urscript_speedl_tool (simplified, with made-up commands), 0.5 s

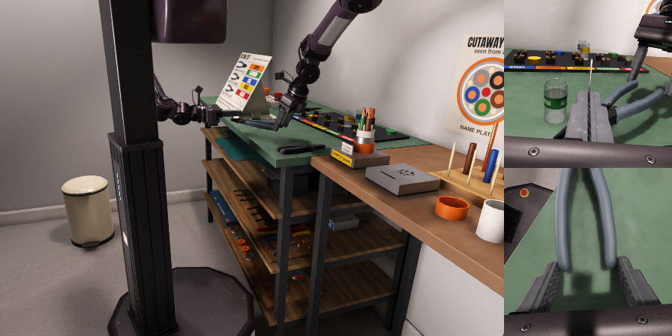R 106 285 1192, -35 91 23, 54 0 84, 60. L -46 263 1286, 99 0 16, 16 -1 -99, 1. Base. Camera 1187, 1 35 94, 100 -2 0

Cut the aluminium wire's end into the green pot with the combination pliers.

right: speedl(in_tool([0.045, 0.047, -0.127, 0.00, 0.00, 0.00]), a=5)
right: rq_move(130)
left: speedl(in_tool([0.132, -0.025, 0.041, 0.00, 0.00, 0.00]), a=5)
left: rq_move(255)
set_base([0.000, 0.000, 0.000])
